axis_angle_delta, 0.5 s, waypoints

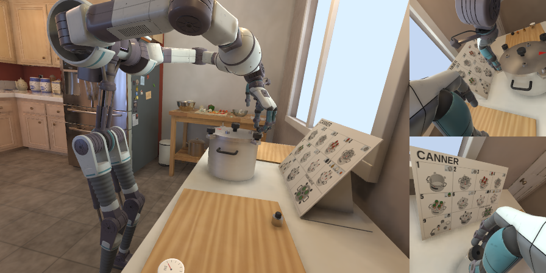R 728 7 1068, -11 13 -99, 58 -79 -17, 28, tips 21 33 154, 35 82 155, 8 80 155. L 691 253 1150, -1 0 -100, -62 78 0, 37, tips 21 -19 154, 21 -97 155, 9 -55 93. Base. Camera 646 -895 1213, -18 96 -24, 98 20 8

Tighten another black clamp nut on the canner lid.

right position: 0.0 0.1 -0.1; rotation: 0.02 0.02 1.00 51.8; gripper: 3.6; thumb: 0.0 -0.2 0.0; index: -0.1 0.4 -0.1; middle: 0.1 0.7 0.0
left position: -0.1 0.0 0.0; rotation: 0.00 -0.45 -0.89 0.9; gripper: 3.6; thumb: 0.0 0.0 0.0; index: 0.0 0.0 0.0; middle: 0.0 0.0 0.0
base: 0.0 0.0 0.0
